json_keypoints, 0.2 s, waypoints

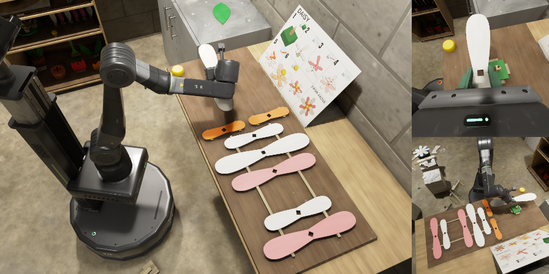R 454 321 944, -25 65 -72, 93 36 0, 35. Base. Camera 541 -619 1873, -7 56 -83, 99 14 1
{"arm": {"points": [484.8, 243.4, 1030.9, 428.9, 310.9, 944.4, 480.0, 330.8, 944.4]}, "base": [0.0, 0.0, 0.000]}

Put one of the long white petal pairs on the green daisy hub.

{"arm": {"points": [517.1, 271.9, 1025.3, 459.6, 337.1, 939.5, 500.3, 357.2, 939.5]}, "base": [-0.2, -0.1, 0.000]}
